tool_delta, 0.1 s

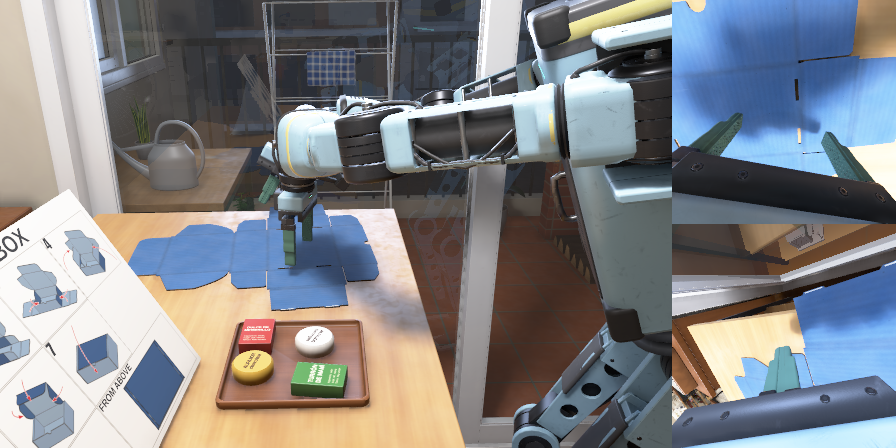R -178 447 1308, -51 86 -1, 86 51 1, 0. L -79 458 1042, -2 100 0, -22 -1 -98, 110. Base. Camera 496, -1 37 93, 100 1 0

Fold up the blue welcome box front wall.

R503506528501501500500 L500499502500500500500 B500500500
